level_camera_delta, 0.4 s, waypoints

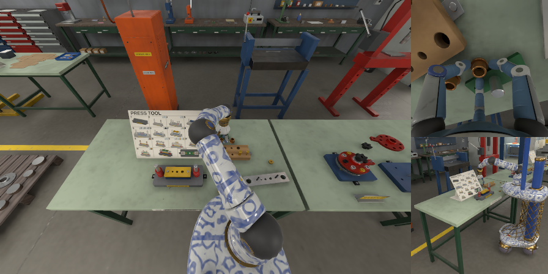R 109 728 595, 0 100 0, -49 0 87, 39, tips 0 -27 146, 24 14 146, -24 14 147. Base. Head 0 50. Camera 1604, 0 76 65, 100 0 0

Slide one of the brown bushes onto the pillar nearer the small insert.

R500500500500500500480t500512500i490494500m510494500 B500500500 E499500
